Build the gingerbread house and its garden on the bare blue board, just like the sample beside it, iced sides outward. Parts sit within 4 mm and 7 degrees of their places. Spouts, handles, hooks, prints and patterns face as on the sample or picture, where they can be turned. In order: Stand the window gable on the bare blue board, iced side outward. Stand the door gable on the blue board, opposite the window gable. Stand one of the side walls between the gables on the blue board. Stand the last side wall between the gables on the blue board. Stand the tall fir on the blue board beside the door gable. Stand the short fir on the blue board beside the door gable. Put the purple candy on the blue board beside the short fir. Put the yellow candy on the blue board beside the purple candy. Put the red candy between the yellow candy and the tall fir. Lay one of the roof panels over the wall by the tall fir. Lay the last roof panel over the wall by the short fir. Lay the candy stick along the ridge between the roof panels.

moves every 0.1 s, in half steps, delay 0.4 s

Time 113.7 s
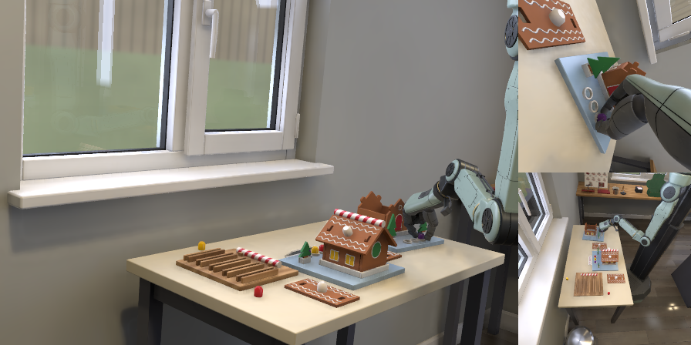C509 R629615729527588540418499557008t519537649i521575651m508554576r487552568e643575607

Ri500498500r500500504
R500492500m499500503
R500478500
R500466500m500500503
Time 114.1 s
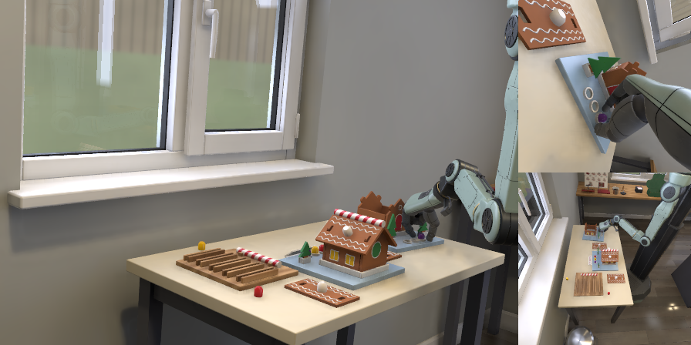C509 R629615729527588540418499557017t519532649i520583650m508552585r487549576e643575607

R502456499
R494448496500498500500
R480442490500496500500
R457444481500490500500
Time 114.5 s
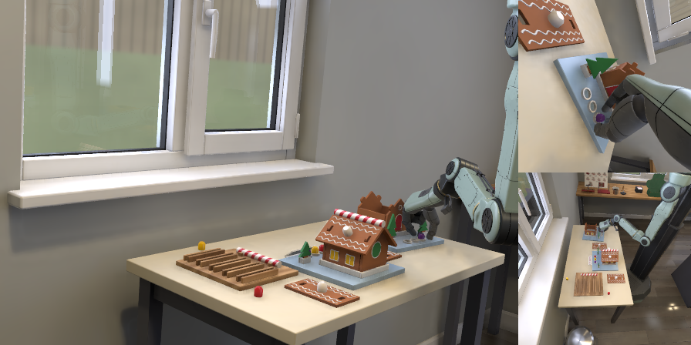C509 R629612729527588540418499557016t520532649i520581650m508552588r487549579e643575608

R432450470500482500500
R416460463500476500500
R408472460498474501500
R405482459498474501500
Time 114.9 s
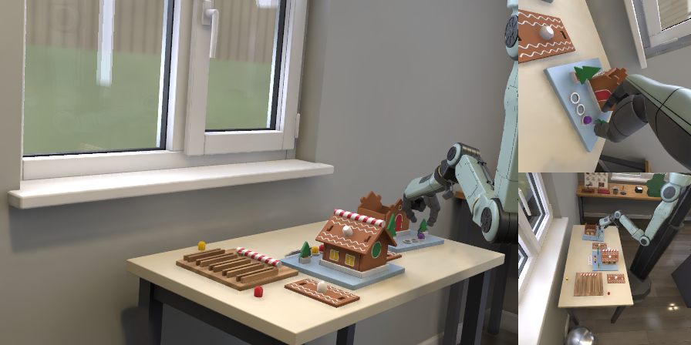C509 R626600727526587541416499555016t520531649i520581650m508552589r487549579e643575609

R405488459500474500500
R402494458500476500500
R399496460498482501500
R398498463498488501500
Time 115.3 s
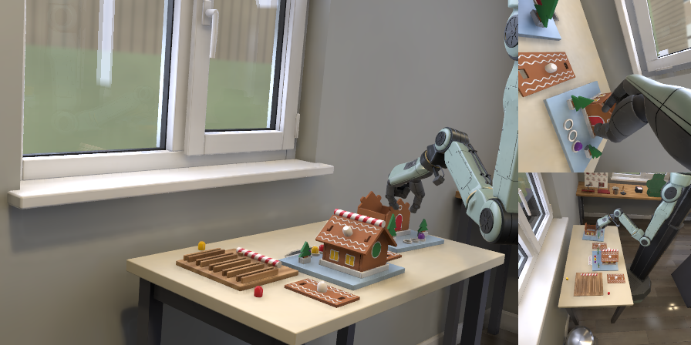C509 R607592719519587545408499539016t520531649i520581650m508552589r487549579e642575609

R399500464
R399500464
R399500464
R399498464
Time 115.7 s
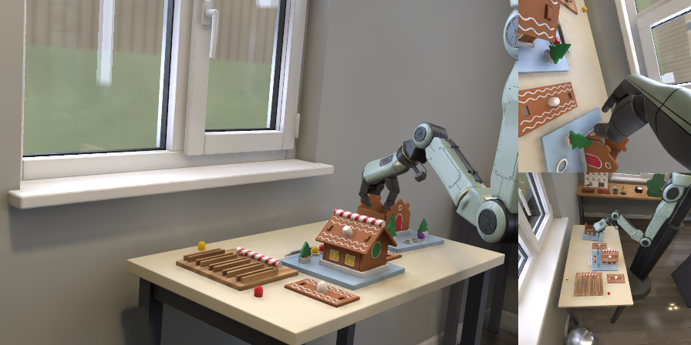C509 R588591711513587547403500526016t520531649i520581650m508552589r487549579e641575609

R399500464
R398498467
R398498467
R398498467
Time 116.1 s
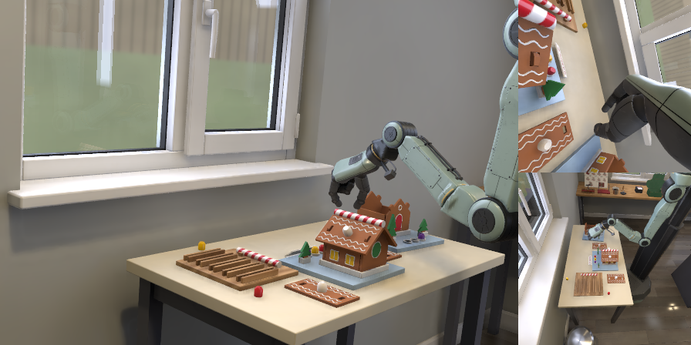C509 R563591703512587547403501524016t520531649i520581650m508552589r487549579e635574613

R398498467
R399498469
R398498467
R399498466
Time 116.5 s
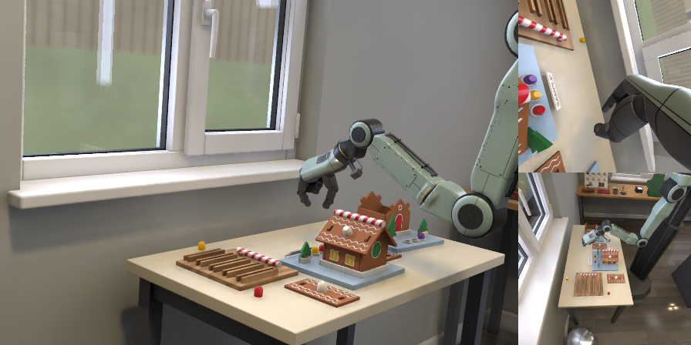C509 R540590695512588547403501524016t520531649i520581650m508552589r487549579e624572618

R399500466
R399502469
R399504469
R400510468
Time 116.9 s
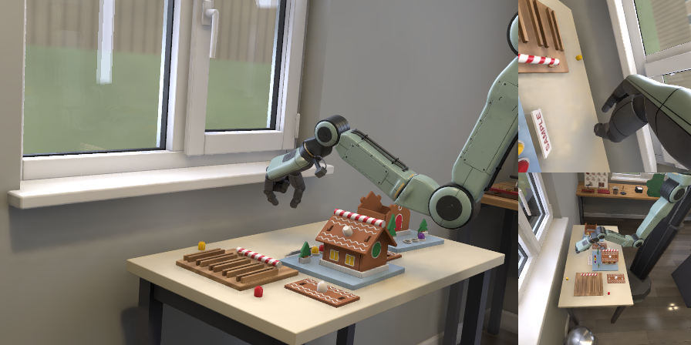C509 R517590688512588547403501524016t520531649i520581650m508552589r487549579e610568621

R399514466
R405520468
R416528474
R435536480
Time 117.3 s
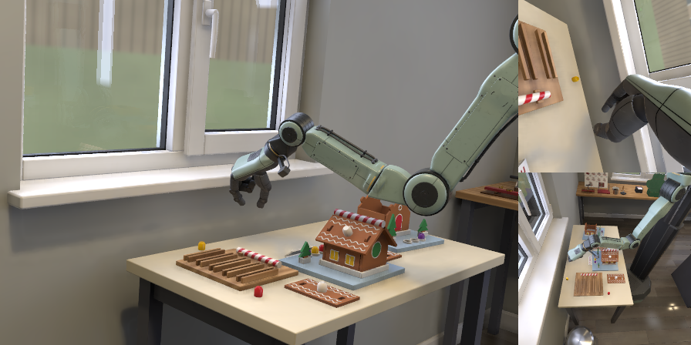C509 R495591681512588547403501524016t520531649i520581650m508552589r487549579e594561622

R456540486
R476540492
R490534498
R499524503
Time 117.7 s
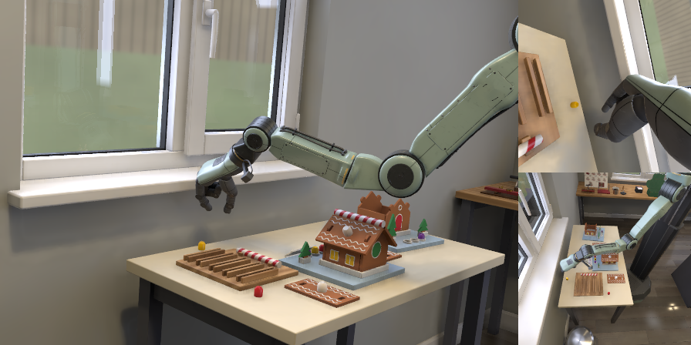C509 R475596674512587547403501524016t520531649i520581650m508552589r487549579e580551621

R502514504
R503510501
R500508500
R500504500
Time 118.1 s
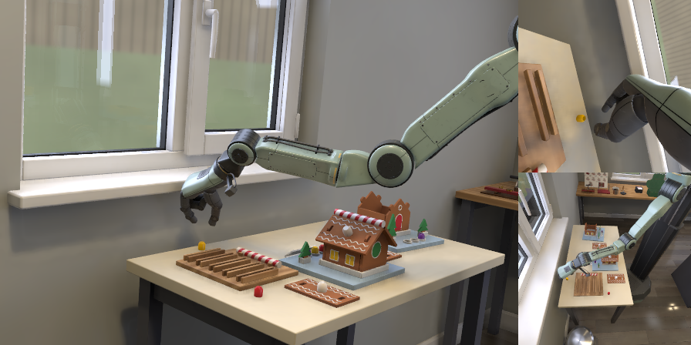C509 R470604672512588547403500524016t520531649i520581650m508552589r487549579e577549621

hold
hold
R500512500
R500524500
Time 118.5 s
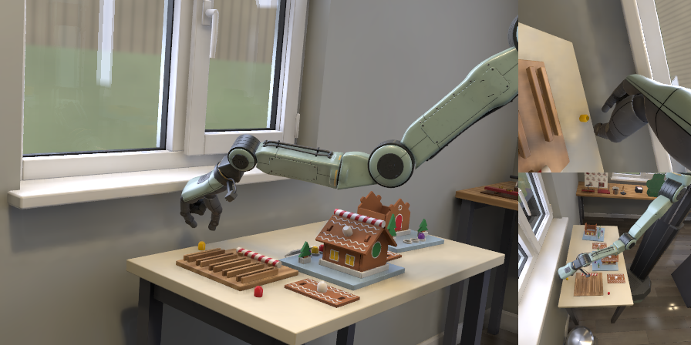C509 R470606673512588547403500524016t520531649i520581650m508552589r487549579e577549621

R502532499
R500532500
R500532500
R500528500501498502500
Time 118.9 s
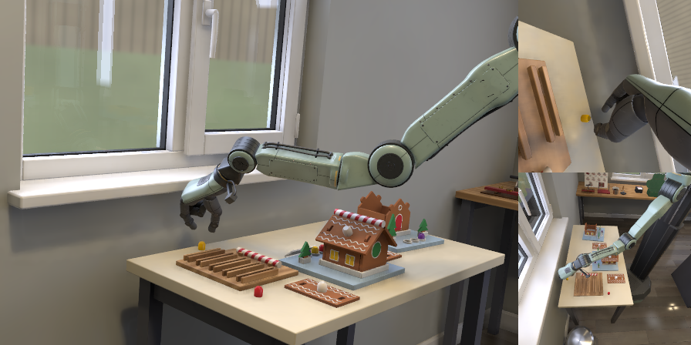C509 R470607673511588547403500524016t520531649i520581650m508552589r487549579e577549621

R500526500
R501520502
R500510500
hold
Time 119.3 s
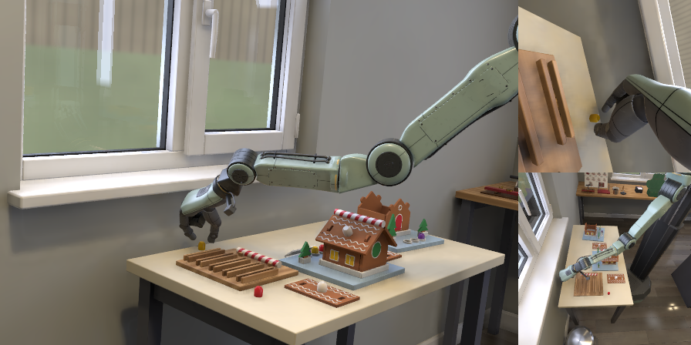C509 R470615673511588547403500523016t520531649i520581650m508552589r487549579e577548621

hold
hold
Rt500504500i500497500
Rt500505500i501496500
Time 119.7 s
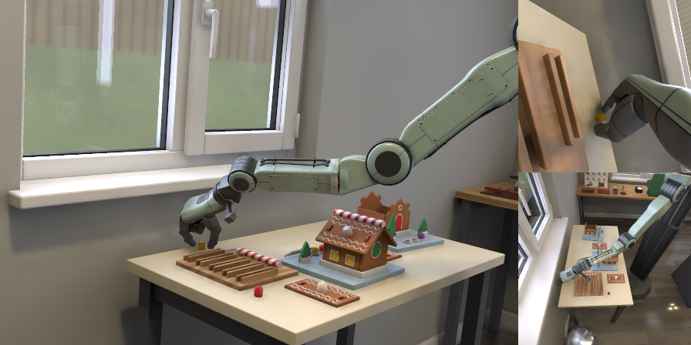C509 R470618673511587547403499523016t520531649i520581650m508552589r487549579e576548622

Rt500505500i501496500
Rt500505500i501496500
Rt500505500i500496500
Rt500505500i500496500
Rt500505500i500496500
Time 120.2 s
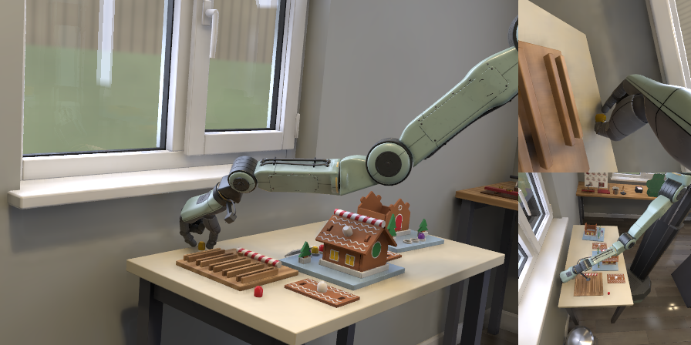C509 R470618673511588547403499523011t520535649i521578650m508552589r487549579e576548621

Rt500503499i500497499
Rt501507497i501493497m500500497r500500497
Rt501511496i502489496m500499496
R500494500m500500496r500500496
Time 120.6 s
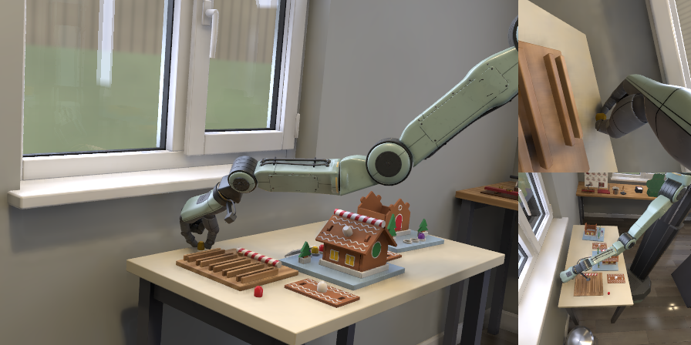C509 R470618673511588547403499523004t520540649i521575650m508552589r487549579e576548621

R500482500m500500496r500500497
R503470501m500500496r500500497
R507458505500502500500m500500496r500500497
R524452513500506500500
R548450521499510498500m500500496r500501497
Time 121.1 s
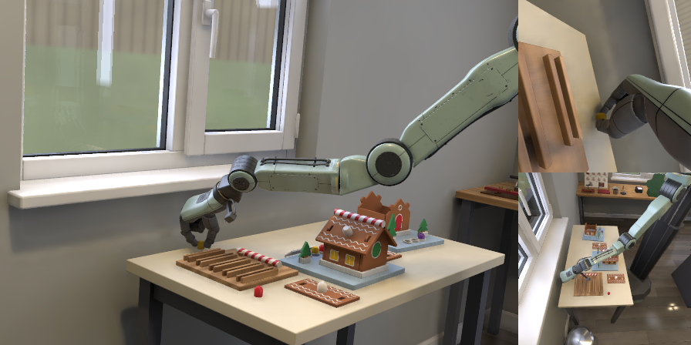C509 R470616673511588547403499523003t520541648i521574649m508552585r487549575e577549621

R569452529501514497500
R586460536502518499500m500500497r500501497
R595472541500520500500m500501498r500501497
R597478540499522498500
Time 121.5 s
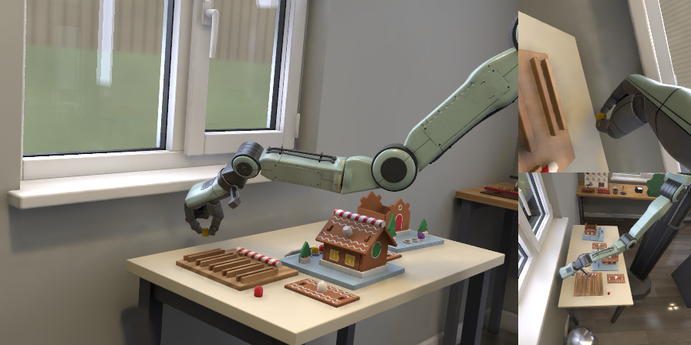C509 R476606675512588547404499527003t520541648i521574649m508552580r487549571e582553621

R599480539501522497500
R600482538501522497500
R601484536501522497500
R603484535501520497500
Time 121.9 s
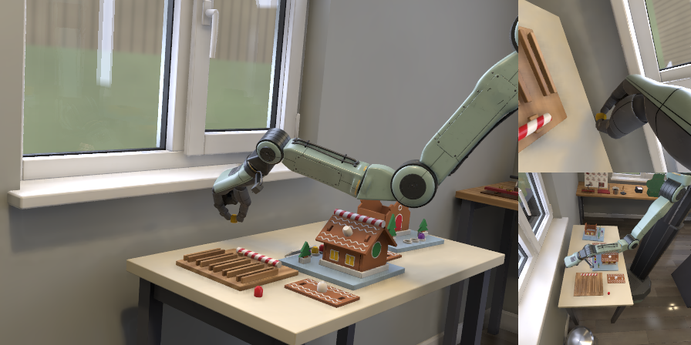C509 R493600682517588545407499538003t520541648i521574649m508553577r487551568e592559621

R603484535501516497500
R603484535499510498500
R603484535
R605484534501502497500
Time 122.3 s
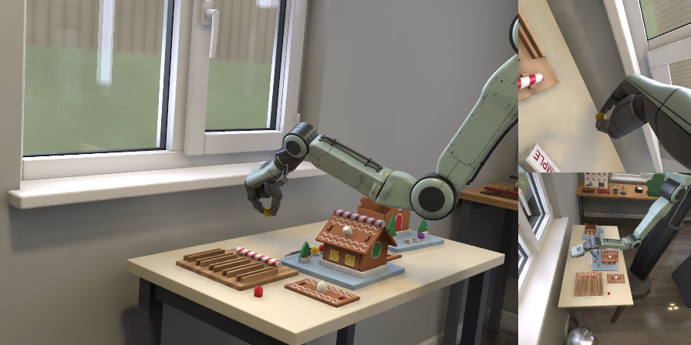C509 R518595691525588541415499553003t520541648i521574649m508553577r487551568e607567620

R606484531
R603484530
R603486530
R604488532
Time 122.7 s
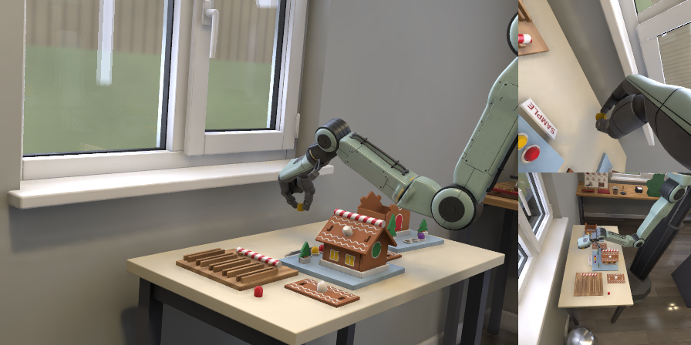C509 R538592697526588540417499556003t520541648i521574649m508553577r487551568e617570619

R604490532
R603492530
R603494530
R603498530
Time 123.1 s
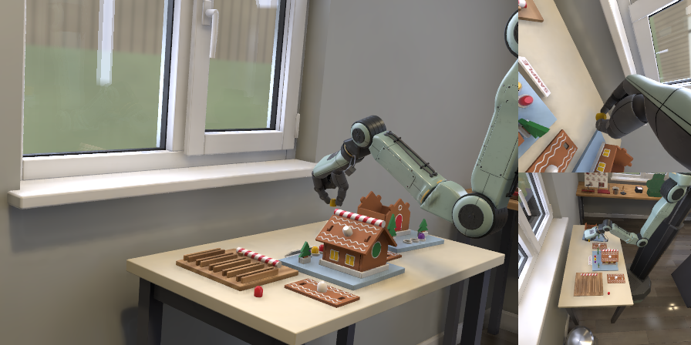C509 R564588705527588540417499556003t520541648i521574649m508553577r487551568e632574615

R601506531
R601514531
R601522531
R598532533
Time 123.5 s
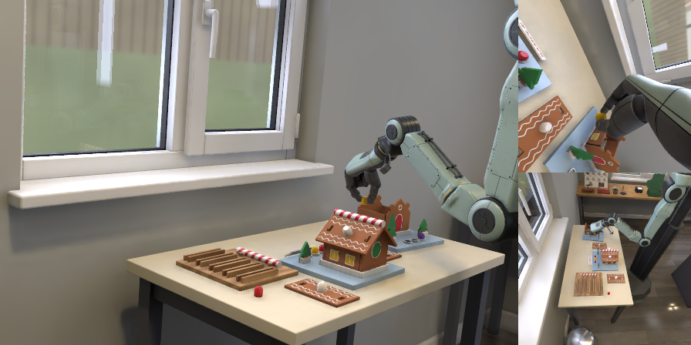C509 R584587711527588540417499556003t520541648i521574649m508553577r487551568e638574612

R587544529
R574554524
R556558520
R536556514
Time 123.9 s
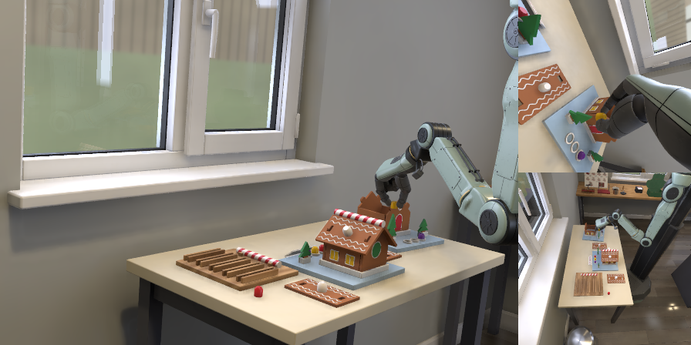C509 R609592719527588540417499556003t520541648i521574649m508553577r487551568e642575607

R520546508
R508536503
R503526501
R500516500
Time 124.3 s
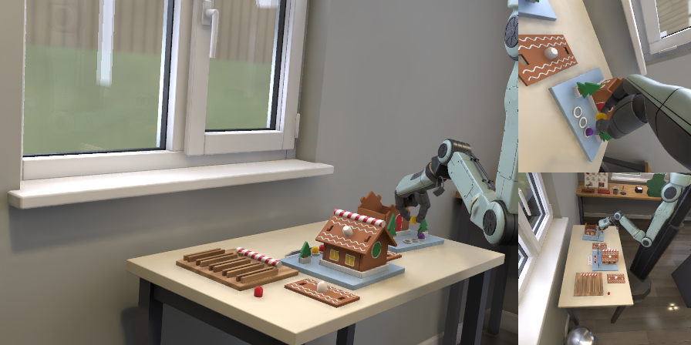C509 R622604723527588540417500557003t520541648i521574649m508553577r487551568e643575605

R500510500
R499506498
hold
R500500500
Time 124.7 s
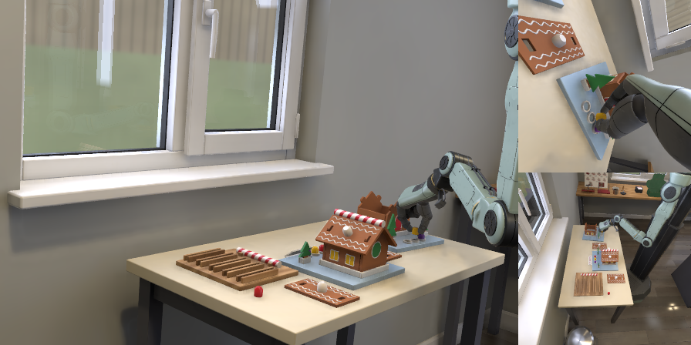C509 R623610724527587540418500557003t520541648i521574649m508553577r487551568e643575604

hold
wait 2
R502502499499502503500
R502504499497502504500
R502508499
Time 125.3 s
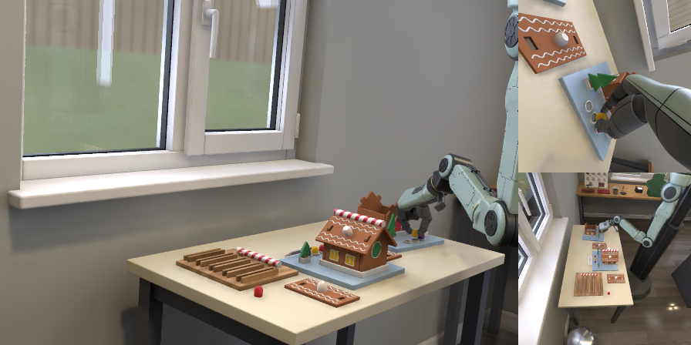C509 R623611724527587540418500557003t520541648i521574649m508553577r487551568e643575603

R500510500
R499510498
R499508498
R500510500
R500510500
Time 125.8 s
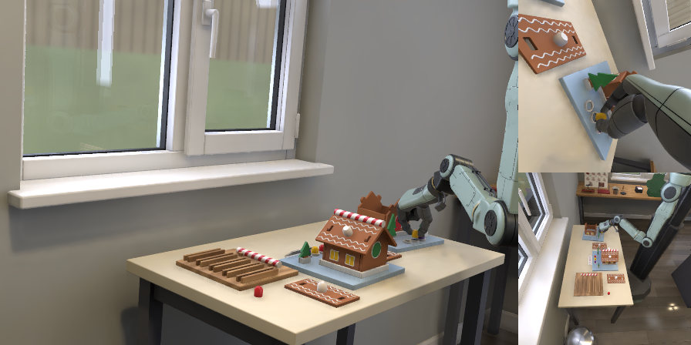C509 R623612724527588539418499557003t520541648i521574649m508553577r487551568e643575603

Rt503510497m500501499r500501500
R500502500
hold
hold
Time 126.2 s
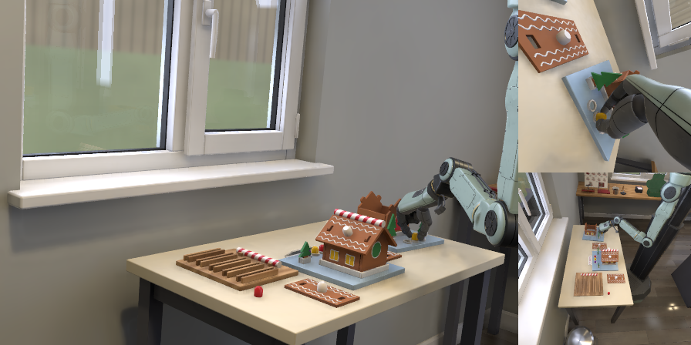C509 R623614724526588539418499557003t519541648i521574649m508553577r487551568e643575603

Rt501505499i501495499
Rt500501500i500499500
Rt500499500i500501500
hold
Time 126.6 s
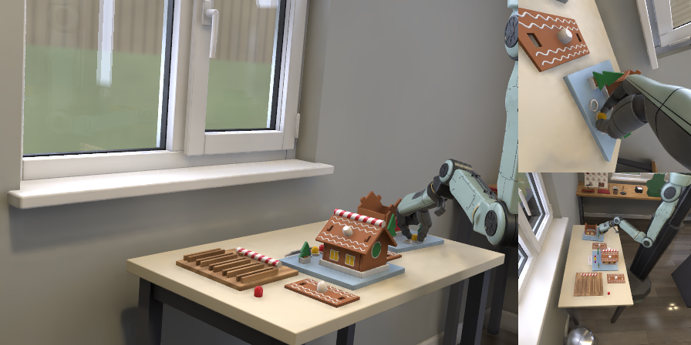C509 R623615724526588539418499557004t520541648i521574649m508554576r487552567e643575603

Rt500499500i500501500
Ri500501500
Rt500496500i499505500
Rt500493500i499507500m500498504r500498505
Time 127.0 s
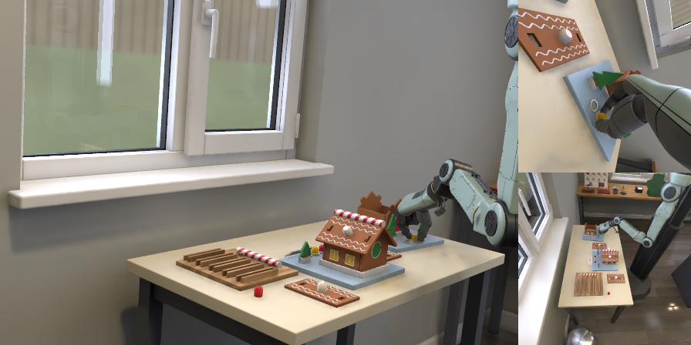C509 R623615724526588539418499557006t520539649i521575650m508554576r487552568e643575603

Ri499506500m500498509r500499506
Ri500502500m500499510r500499506
R500494500i500499500m499500508r500499506
R500480500i500498500m499500505r500499505
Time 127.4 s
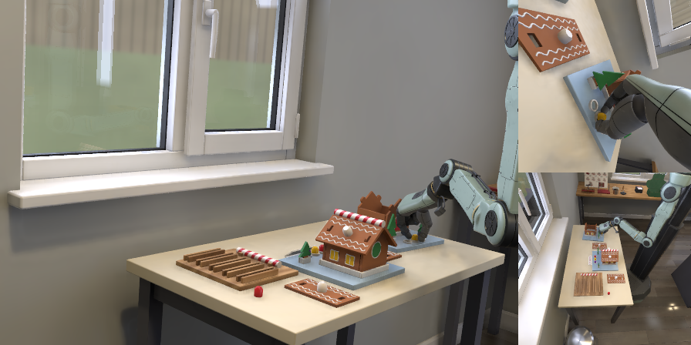C509 R623615724526588539418499557010t520537649i521579650m508554576r487552568e643575603

R500466500r500499504
R500454500
R497448493
R487444482m500501501r500500501
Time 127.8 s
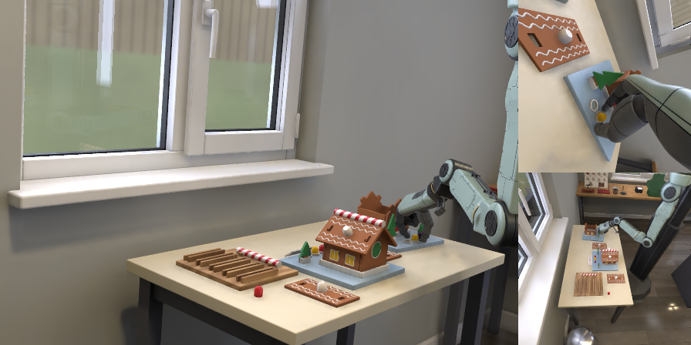C509 R623614724526588539418499557016t520532649i521582650m508552587r487549576e643575603

R474442468
R459440451
R446442437
R439446434
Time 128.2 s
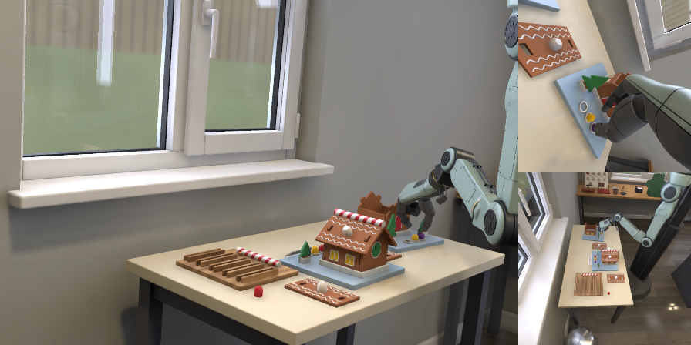C509 R622603723526588539418499557015t520532649i521581650m508552589r487549579e643575604

R436452431498500501500
R430456429497500504500
R428462428495502504500
R428468428493506508500
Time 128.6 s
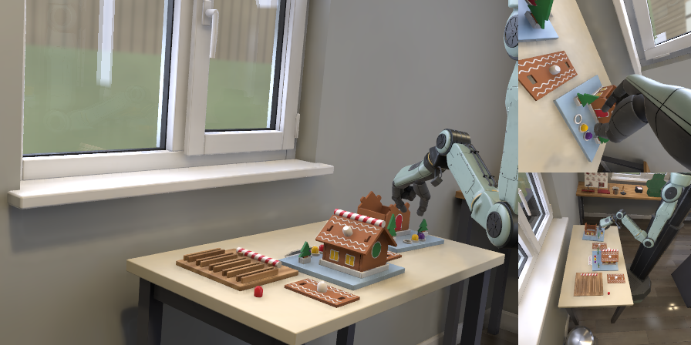C509 R614592713527588539418499557016t520532649i521581650m508553589r487549580e644575600

R428472428491510513500
R428476428486512518500
R428480428485514520500
R427486426484516521500
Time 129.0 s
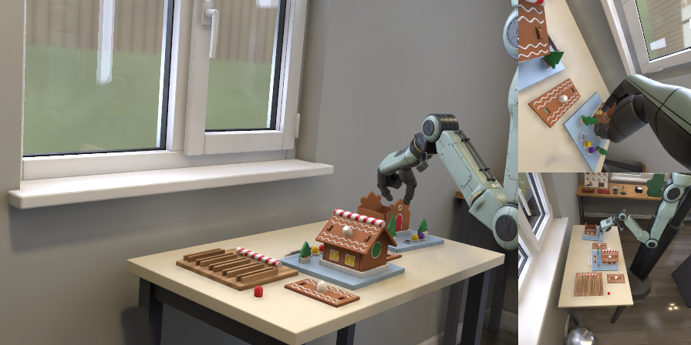C509 R597581695525589537419498559016t520532649i521581650m508553589r487549580e647575598

R428492424482516522500
R429496421483516524500
R432502419483514524500
R435508420482514522500
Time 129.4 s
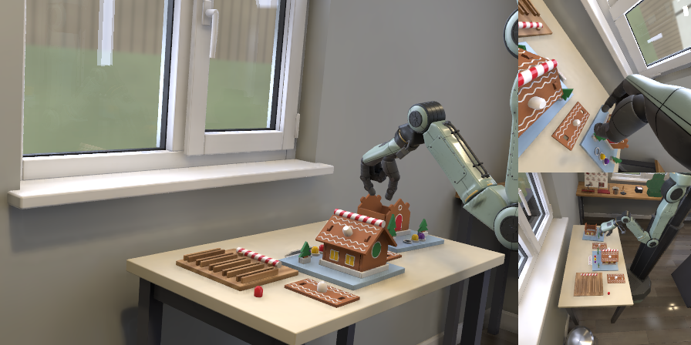C509 R582576679516595527426494567016t520532649i521581650m508553589r487549580e647575600

R437514419482516522500
R439518418484516521500
R442524417484516521500
R444530416483514524500
